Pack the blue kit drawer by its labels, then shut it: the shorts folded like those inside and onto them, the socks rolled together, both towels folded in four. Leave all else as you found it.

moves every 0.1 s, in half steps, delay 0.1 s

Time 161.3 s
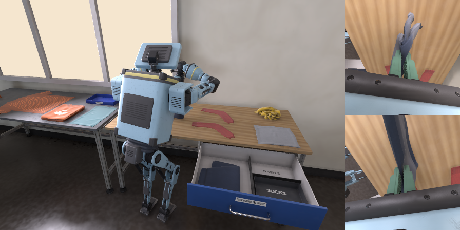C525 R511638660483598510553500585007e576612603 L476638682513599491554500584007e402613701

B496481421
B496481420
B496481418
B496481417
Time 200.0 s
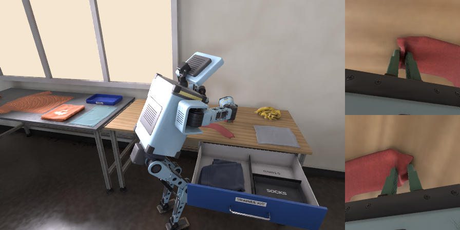C525 R620708642531594513517508402023e592644560 L572707709513599505589491456015e488645705

R498504504 L503504499498500499500
R501504503502500501496e500496500 L503504497498500499497
R500504504e500496500
R500504504502500501496 L503506499501500498500
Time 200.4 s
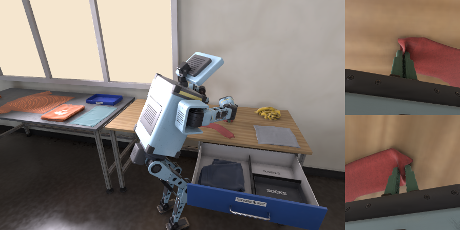C525 R620708643531594514517509402014e591644560 L573707708514599504589489456003e488645704

R500504504 L504504500499500497500
R500504504502500501497 L505504498
R500504504
R501504503502500501500
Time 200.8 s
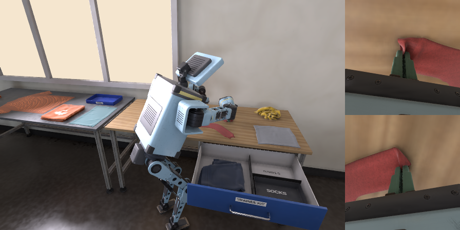C525 R620708644530594516517511402004e591644560 L573707708515599504589488456003e488646704

hold
R501504503
hold
hold
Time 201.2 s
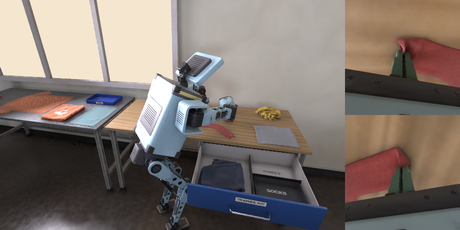C525 R620708644530594516517511402004e591644561 L573707708515599504589488456003e488646704

hold
R498498499500498500500 L499496497500498500500
R497490497 L496486494
R499480493502496501500 L495476491500496500500
R498472490501496503500 L495470487500496500500
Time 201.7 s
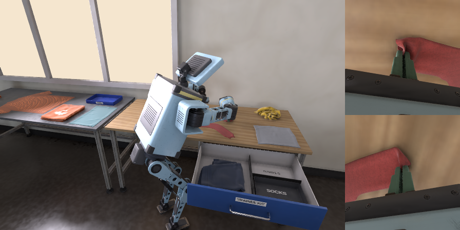C525 R619706643530594517519512403004e593643559 L573704707515599504590488458003e487645705

R497468488499496502500 L493466481500496500500e491480505
R498466486499494502500 L491462476500496500500
R498464481500494504500 L492460470498494499500
R502460477500494504500 L491458463498494499500
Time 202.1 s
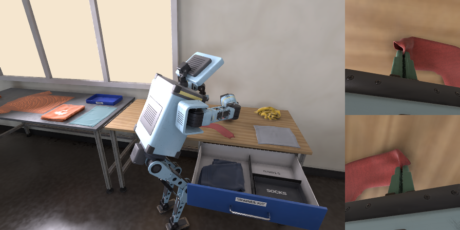C525 R618699641527594518522512403004e596640556 L571697702515599504591488461003e485642706

R503458473498492504500e520474470 L489458457500494500500
R504460471498492504500e520472470 L489460456500492500500
R505462469500492504500 L489464451500492500500
R507464466500492504500 L488468449500492500500
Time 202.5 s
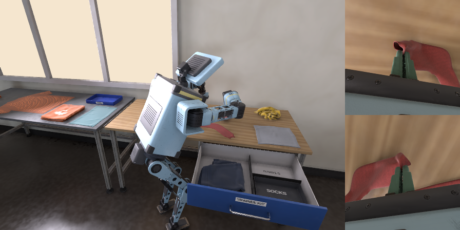C525 R619689634523595520528513405004e602635547 L568687691516599505593487466003e484639706

R508464464499494502500 L489468447498494499500
R508466462499494502500 L487472446498494499500
R507470459498492504500 L485474445500492500500
R508472458500492504500 L486476443500492500500
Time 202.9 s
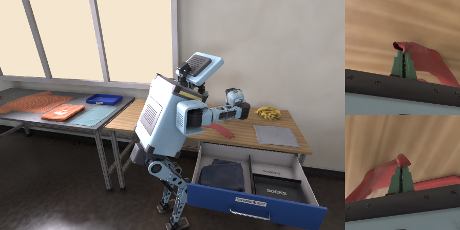C525 R621681625520596520533513406004e606631538 L566681679516599506595486472003e486637706

R506474457500492504500 L487480441500494500500
R505478456498492504500 L486482443498494499500
R500482456498494504500 L484484444498494499500
R498484455500494504500e510488454 L483486446500494500500
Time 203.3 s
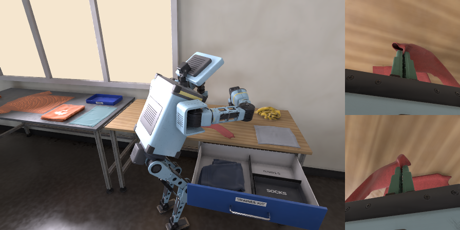C525 R622676616516596521538514408004e609630528 L562676666516598506596485477003e490637705

R495488458500494504500 L483490451500494500500
R493492462499494502500 L484492458500494500500
R490496469499494502500 L485496465
R488498473499496502500 L485498469498496499500
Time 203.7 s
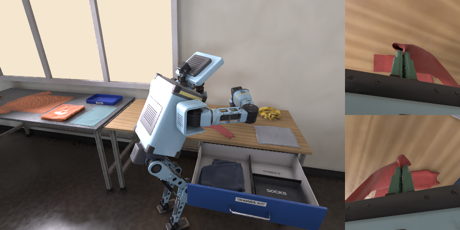C525 R620674607513597522541515410004e610629519 L559675657516598507597485480003e494637705

R490500478499498502500 L488498473
R492500483499498502500 L489498480500498500500
R495500491 L495500491
L499500497
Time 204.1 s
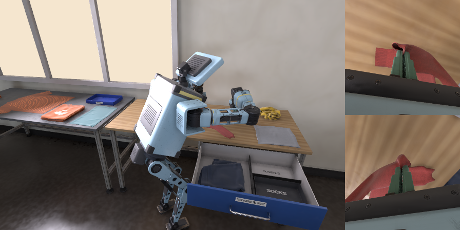C525 R618674603512597522543515411004e610629515 L557674652517598507597485482003e496637704

hold
L500500500
hold
hold
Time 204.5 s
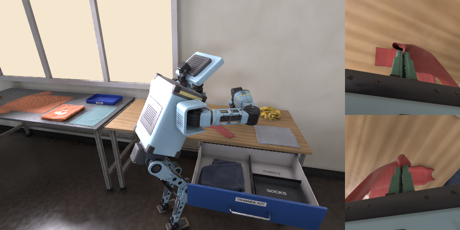C525 R618674603512597522543515411004e610629515 L557674652517598507597485482003e496637704

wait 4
R498506499 L499506497497500501500
R496512498502500501500 L497512497
R495518496504500502500 L496518494496500500500
R495522491504498502500 L493520490493500501500
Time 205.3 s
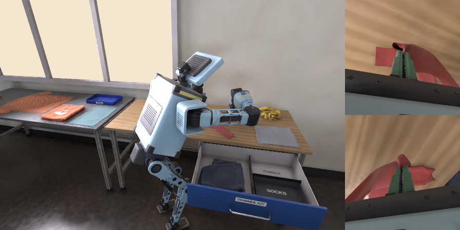C525 R618677603511597523542516411004e610631514 L556677651516599505597485483003e495639704

R493524490505498502500 L492524490493500501500
R492528490505500502500 L490528489493500501500
R490530484505500502500 L488532488490500502500e483508503
R488532483507500503500 L485532484488502501500
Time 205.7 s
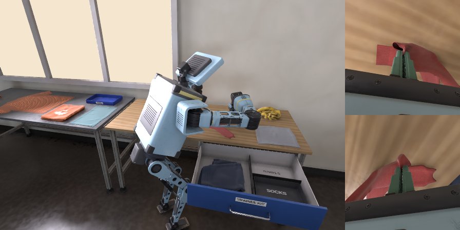C525 R616682601510596527543520412004e610634511 L554682649515599500597485483003e493641704

R487532481507500503500 L484532482490502502500
R485530480507498503500e496514465 L484532482490500502500
R486530478507498503500 L482532481488500501500
R487530476507500503500 L482530481488500501500
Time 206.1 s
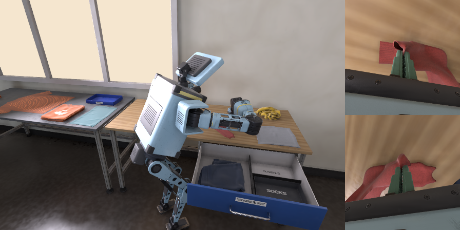C525 R613689596507595532543526414004e610639503 L551689645514599492598485484003e490643705

R486530478507500503500 L482530481490502502500
R486528478507498503500 L481528478490502502500
R486528478505498502500 L481528478488500501500
R484528477505500502500 L482530481488500501500
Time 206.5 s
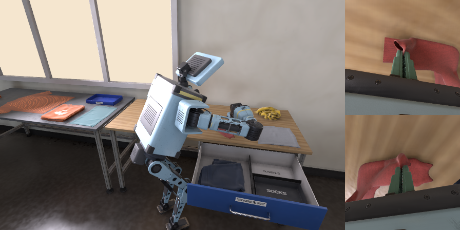C525 R610695591505593537543532415004e608643495 L547696641512598484598485484003e486647704

R485526480507500503500 L484528482490500502500
R486526483505500502500 L484524482492500503500
R489522486505500502500 L488520483493502501500
R491518487 L491518487493502501500
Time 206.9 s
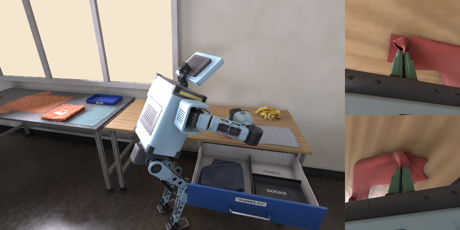C525 R606701587503591541542536417004e606647489 L544702637511597477598485485003e483650704

R492516490504500502500 L492514490
R494512493 L493512492496500500500
R497506497
hold
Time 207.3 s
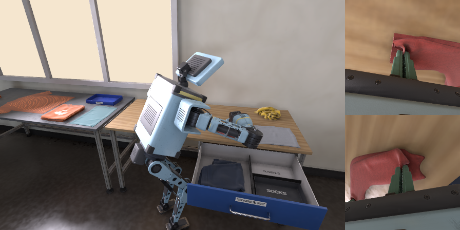C525 R605704585502590543542539418004e604649485 L542705635511596473598485485003e481651704

hold
hold
R500500496496500500507 L496500500501500503507
R499498493493498501518 L493498501500500504517
R499496493491498500500 L491498500500500504500
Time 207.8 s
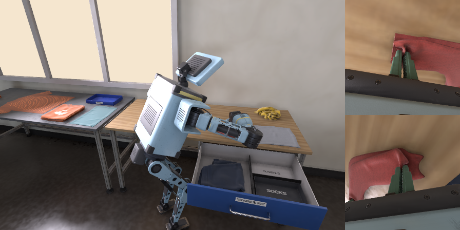C525 R605704584501591541542536417018e604648486 L541705635509596473598487485020e481651704

R499496493489500499514 L492498503501500503510
R499496493491502500500 L492498503503502503500
R499496493490500502507 L490498502502502505500
R500500496487500500500 L486498502501500507500
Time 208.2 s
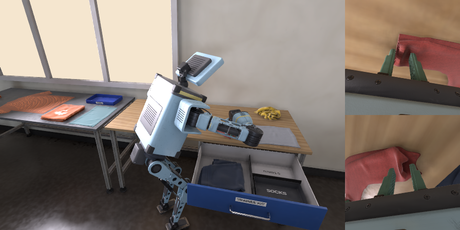C525 R604703583501594534542530414039e605647488 L539704635506596474598490484030e481651704

R501502498485500500506e510486526 L481498502501500507500
R502502501487500500500 L479498503501502507500
R502502501486500502506 L479498503500502509500
R501504503484500501500 L479496503500500509500
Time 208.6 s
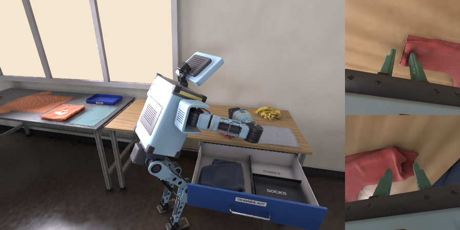C525 R605703582501597525542522412051e607645492 L535704636501597475598495483030e480650704

R501502503485500500503 L480494504503500508505
R500502500488500501500 L485476509
R500502500490500502500 L488454512499500502509
R500506500 L492446518
